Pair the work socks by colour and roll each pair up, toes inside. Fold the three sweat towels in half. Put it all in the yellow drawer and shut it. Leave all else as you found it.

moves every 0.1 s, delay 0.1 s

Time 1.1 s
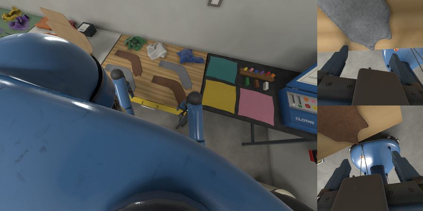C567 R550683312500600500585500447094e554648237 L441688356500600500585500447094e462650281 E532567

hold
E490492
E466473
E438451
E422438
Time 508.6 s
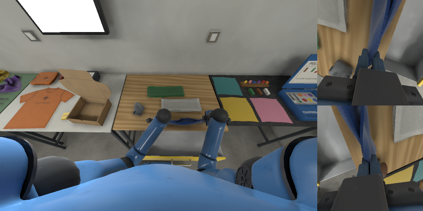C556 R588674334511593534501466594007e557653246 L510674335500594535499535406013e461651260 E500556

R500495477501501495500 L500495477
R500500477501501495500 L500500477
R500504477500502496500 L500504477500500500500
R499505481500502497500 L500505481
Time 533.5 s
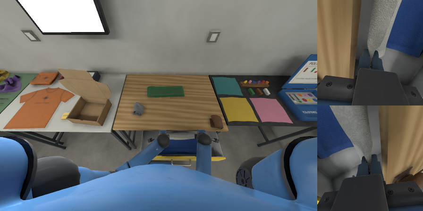C556 R585708320527586543501455589009e550649218 L510708320500589545499545411009e447653244 E500556

R500516500 L500516500
R500517494496499501500 L500517494497500500500
R500516487492499502500 L500516488492500500500
R500515484490500502500 L500515485489500500500
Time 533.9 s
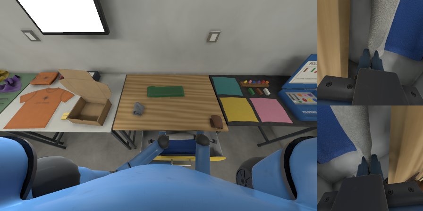C556 R585715319526587542500457590009e550649219 L510715320500590544499544410009e448653245 E500556

R500514484489500502500 L499514484489499500500
R500513484489499503500 L500514483489500500500
R500514483489499503500 L500514483489500500500
R500514483489499503500 L500513484489500500500
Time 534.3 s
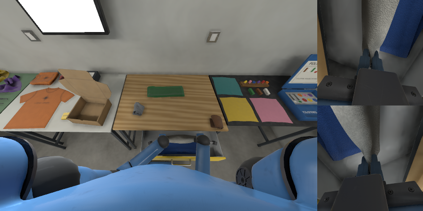C556 R585721312522593528501471596009e549650221 L510722313500596529499529404008e449653246 E500556

R500513484489499504500 L499513484489500500500
R500513485489499504500 L500514484490500500500
R500514485489500504500 L500515484490500500500
R500515485489500505500 L500514485488500500500
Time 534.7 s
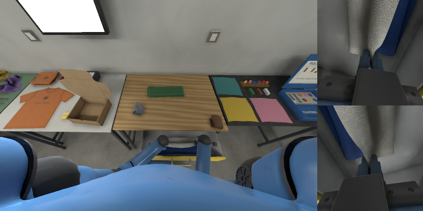C556 R585727305516598513500487599009e549651225 L510728306500599514499514401008e450653247 E500556

R500514486489500506500 L500513487488500500500
R501511489490500505500 L500511490491500500500
R501508493493500503500 L500508493493500500500
R500504496 L500504496
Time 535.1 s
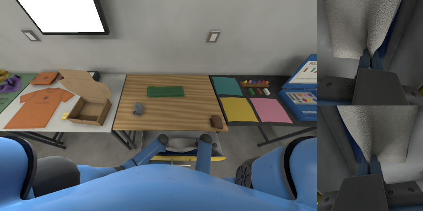C556 R585734299508600496501504600008e551652231 L510734299499600497499497400008e454653250 E500556

R500500499499500500500
R499499499499500500500
hold
R500500500
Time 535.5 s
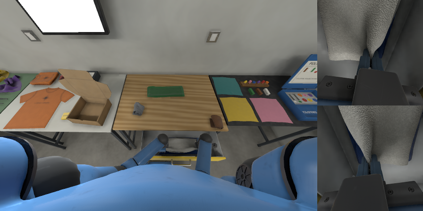C556 R585734298507600494501506600008e551652232 L510735299499600495499495400008e454653250 E500556

L500500500499500500500
hold
hold
hold
